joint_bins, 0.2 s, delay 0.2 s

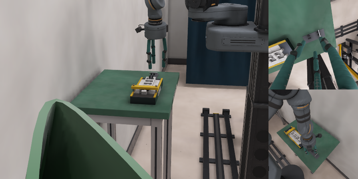R joints -39 71 35 142 77 -9 53, 386 -75 74, 0 -16 -99, 39 -91 15, 60. Torso joints 906. Camera 174 1561 490, 18 -93 -31, -98 -19 -1

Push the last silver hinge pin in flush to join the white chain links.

137 131 137 122 118 136 117 120 128
